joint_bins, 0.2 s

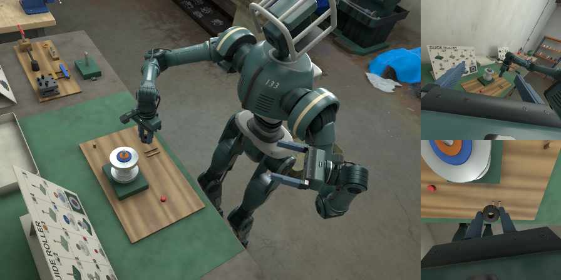R joints 66 36 -65 99 -109 103 44, 472 -162 145, 1 0 -100, 21 -98 1, 35. L joints 5 38 54 132 -65 84 -15, 328 307 423, 62 -78 -7, -78 -62 6, 110. Torso joints 481. Base. Camera 918 606 1095, -50 -48 -72, -79 59 15

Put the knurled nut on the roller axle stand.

152 130 113 127 149 125 107 0 128 129 128 128 128 128 128 255 127 128 128 128
